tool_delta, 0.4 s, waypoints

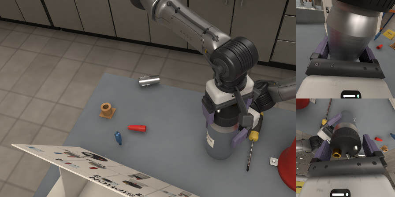R 135 644 464, 1 100 -1, -94 0 -35, 86. L 137 752 466, -74 1 -68, -68 0 74, 79. Camera 843, -7 78 62, 100 9 0

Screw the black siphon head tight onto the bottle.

R500500500500500501479 L500500500500498500487
